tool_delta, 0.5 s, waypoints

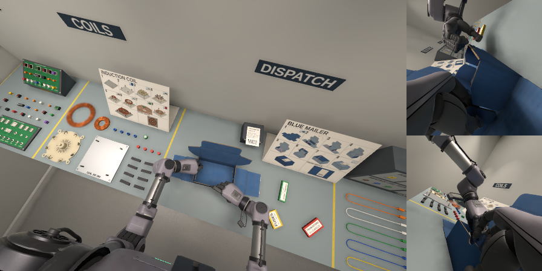R 76 859 29, -49 82 28, -62 -56 56, 29, tips 16 16 108, 24 76 109, 5 44 74, -11 40 66, -27 38 59. L -36 891 162, 33 85 41, -93 22 30, 0, tips 15 -42 124, 21 -53 125, 5 -54 124, -12 -43 56, -28 -40 51. Base. Camera 1788, 0 93 36, 100 0 0

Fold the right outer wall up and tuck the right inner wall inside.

R475458446502502496500t500500500i501500500m500499500r500501500l500500499 L501501501500500500500t507472487i499517492m500518489r500500500l500500500
